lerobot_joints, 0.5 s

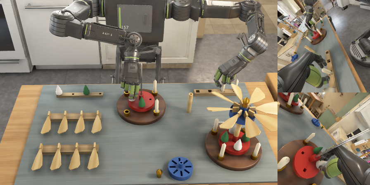R joints 104 14 -102 108 57 -83 89, 480 17 84, 12 -13 -98, 99 14 10, 12, tips 15 32 124, 24 59 125, 6 59 125, -10 42 56, -22 41 51. L joints 78 92 -76 100 124 -75 -65, 365 413 76, 0 0 -100, -34 94 0, 33, tips 14 -23 124, 24 -71 125, 6 -71 125, -10 -40 66, -22 -39 59. Torso joints 360. Base. Camera 1512 104 1008, -75 -4 -66, -6 100 0
{"right_j1.pos": 103.9, "right_j2.pos": 13.8, "right_j3.pos": -102.4, "right_j4.pos": 108.4, "right_j5.pos": 56.6, "right_j6.pos": -83.4, "right_j7.pos": 89.4, "right_grip.pos": 13, "right_thumb_x.pos": 15.0, "right_thumb_y.pos": 31.5, "right_thumb_z.pos": 123.7, "right_index_x.pos": 24.0, "right_index_y.pos": 58.6, "right_index_z.pos": 124.9, "right_middle_x.pos": 6.0, "right_middle_y.pos": 59.0, "right_middle_z.pos": 125.0, "right_ring_x.pos": -10.0, "right_ring_y.pos": 42.3, "right_ring_z.pos": 56.0, "right_little_x.pos": -21.7, "right_little_y.pos": 41.4, "right_little_z.pos": 51.2, "left_j1.pos": 78.4, "left_j2.pos": 91.7, "left_j3.pos": -76.0, "left_j4.pos": 100.1, "left_j5.pos": 123.7, "left_j6.pos": -75.4, "left_j7.pos": -65.1, "left_grip.pos": 34, "left_thumb_x.pos": 14.4, "left_thumb_y.pos": -22.8, "left_thumb_z.pos": 124.3, "left_index_x.pos": 24.1, "left_index_y.pos": -70.7, "left_index_z.pos": 125.3, "left_middle_x.pos": 6.1, "left_middle_y.pos": -70.9, "left_middle_z.pos": 124.8, "left_ring_x.pos": -9.7, "left_ring_y.pos": -40.4, "left_ring_z.pos": 65.6, "left_little_x.pos": -21.5, "left_little_y.pos": -38.9, "left_little_z.pos": 59.5, "t1.pos": 360.3, "forward.pos": 0.0, "left.pos": 0.0, "turn_left.pos": 0.0}

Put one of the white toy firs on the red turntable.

{"right_j1.pos": 103.4, "right_j2.pos": 22.8, "right_j3.pos": -103.4, "right_j4.pos": 107.9, "right_j5.pos": 57.8, "right_j6.pos": -58.3, "right_j7.pos": 59.8, "right_grip.pos": 0, "right_thumb_x.pos": 16.9, "right_thumb_y.pos": 44.3, "right_thumb_z.pos": 120.4, "right_index_x.pos": 22.8, "right_index_y.pos": 51.7, "right_index_z.pos": 123.1, "right_middle_x.pos": 5.7, "right_middle_y.pos": 51.7, "right_middle_z.pos": 121.5, "right_ring_x.pos": -10.5, "right_ring_y.pos": 41.8, "right_ring_z.pos": 56.5, "right_little_x.pos": -21.0, "right_little_y.pos": 40.5, "right_little_z.pos": 51.8, "left_j1.pos": 78.5, "left_j2.pos": 91.6, "left_j3.pos": -76.0, "left_j4.pos": 100.1, "left_j5.pos": 123.7, "left_j6.pos": -75.5, "left_j7.pos": -65.0, "left_grip.pos": 34, "left_thumb_x.pos": 14.5, "left_thumb_y.pos": -22.6, "left_thumb_z.pos": 124.3, "left_index_x.pos": 24.1, "left_index_y.pos": -71.2, "left_index_z.pos": 125.4, "left_middle_x.pos": 6.1, "left_middle_y.pos": -70.8, "left_middle_z.pos": 124.8, "left_ring_x.pos": -9.8, "left_ring_y.pos": -40.0, "left_ring_z.pos": 65.1, "left_little_x.pos": -21.4, "left_little_y.pos": -38.9, "left_little_z.pos": 59.7, "t1.pos": 359.4, "forward.pos": 0.0, "left.pos": 0.0, "turn_left.pos": 0.0}
